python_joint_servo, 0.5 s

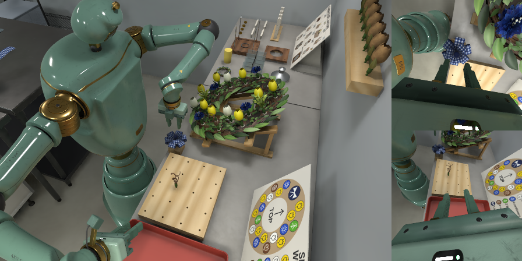R joints 81 91 -79 87 -65 101 -150, 391 -436 254, 13 81 -57, 91 13 39, 34. L joints 108 20 -109 129 115 -84 42, 299 51 144, -1 0 -100, 100 1 -1, 35. Torso joints 365. Base. Camera 661 -641 971, -24 62 -75, 94 34 -1
right.servo_j([1.415, 1.592, -1.375, 1.517, -1.142, 1.766, -2.612])
right.gripper.move(0.034)
left.servo_j([1.885, 0.342, -1.903, 2.251, 2.000, -1.470, 0.736])
left.gripper.move(0.035)
torso.move(0.365)
base.move(0.000, 0.000, 0.000)

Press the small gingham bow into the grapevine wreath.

right.servo_j([1.415, 1.592, -1.375, 1.517, -1.141, 1.766, -2.613])
left.servo_j([1.781, 0.319, -1.967, 2.218, 1.848, -1.438, 0.752])
left.gripper.move(0.031)
